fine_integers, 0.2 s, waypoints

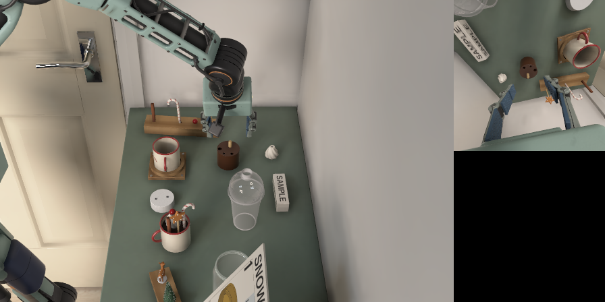R 553 309 968, 0 40 -92, -100 -8 -3, 74. Camera 632 -671 1842, -6 72 -69, 100 9 1
55291,30887,96814,-20783,18978,3964,7415

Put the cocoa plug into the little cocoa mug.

55178,30956,97203,-22641,18508,2995,7415
